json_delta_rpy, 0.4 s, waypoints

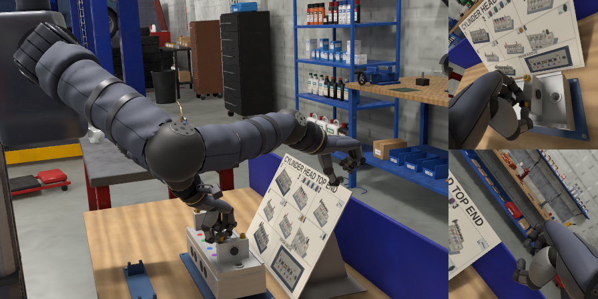R 665 -276 1094, 39 -4 -92, 87 34 35, 12, tips 17 28 107, 17 66 108, 6 43 74, -9 40 66, -21 39 59. L 412 -108 926, 1 0 -100, -89 -45 -1, 5, tips 18 -31 106, 19 -57 108, 7 -44 74, -10 -40 66, -21 -39 60. Base. Camera 53 -1274 1452, 30 92 -23, 95 -32 -5

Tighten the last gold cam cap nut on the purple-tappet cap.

{"right": {"position": {"x": 0.3, "y": -0.6, "z": -0.6}, "thumb": {"thumb_x": -0.4, "thumb_y": -0.2, "thumb_z": 0.2}, "index": {"index_x": -0.1, "index_y": -0.1, "index_z": 0.0}, "middle": {"middle_x": 0.0, "middle_y": 0.3, "middle_z": 0.0}, "ring": {"ring_x": 0.0, "ring_y": -0.1, "ring_z": 0.0}, "little": {"little_x": 0.4, "little_y": 0.0, "little_z": -0.4}}, "left": {"position": {"x": 2.0, "y": -0.9, "z": -0.4}, "rotation": {"roll": 0.1, "pitch": 0.5, "yaw": -43.5}, "grip": 0.00, "thumb": {"thumb_x": 0.6, "thumb_y": -8.9, "thumb_z": -3.4}, "index": {"index_x": 1.5, "index_y": 7.5, "index_z": -4.4}, "middle": {"middle_x": 0.0, "middle_y": 0.0, "middle_z": -3.0}, "ring": {"ring_x": 0.0, "ring_y": 0.0, "ring_z": -3.0}, "little": {"little_x": 0.5, "little_y": -0.1, "little_z": -3.1}}}
